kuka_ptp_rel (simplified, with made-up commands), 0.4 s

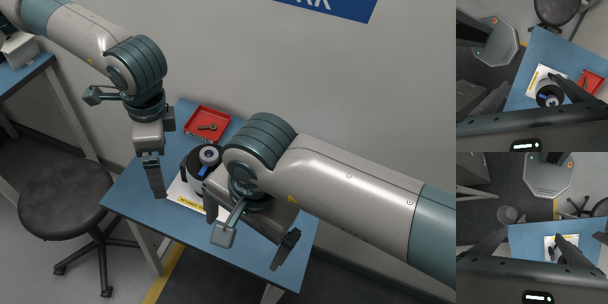R joints 112 34 -97 129 -73 83 -88, 438 -119 229, 0 0 -100, 0 100 0, 128. L joints 103 34 -91 125 -77 89 -135, 467 118 212, 0 0 -100, 71 70 0, 128. Torso joints 670. Base. Camera 240 -208 766, 50 34 -80, 60 -80 4

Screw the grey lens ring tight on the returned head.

L: PTP_REL {A1 -0.07, A2 -0.17, A3 -0.02, A4 0.07, A5 -0.08, A6 -0.07, A7 0.23}
